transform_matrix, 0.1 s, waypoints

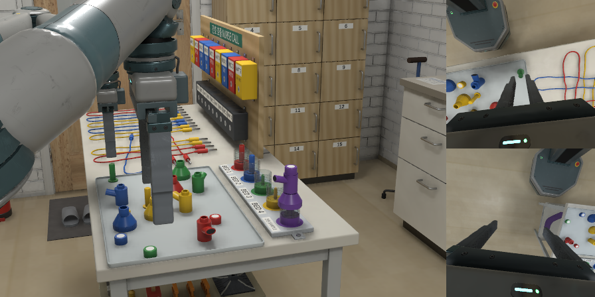R 445 -347 251, 0 0 -100, 0 100 0, 128. L 403 357 88, 0 0 -100, 0 100 0, 28. Base. Camera 379 -1045 540, 21 93 -31, 97 -23 -1
right matrix: -1.000 0.001 -0.002 0.445 0.001 1.000 -0.001 -0.347 0.002 -0.001 -1.000 0.251; gripper: 0.128
left matrix: -1.000 -0.002 0.001 0.403 -0.002 1.000 -0.001 0.357 -0.001 -0.001 -1.000 0.088; gripper: 0.028
base: 0.000 0.000 0.000

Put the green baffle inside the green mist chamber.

right matrix: -1.000 0.001 -0.001 0.445 0.001 1.000 0.000 -0.347 0.001 0.000 -1.000 0.251
left matrix: -1.000 -0.002 0.000 0.403 -0.002 1.000 0.003 0.356 0.000 0.003 -1.000 0.081
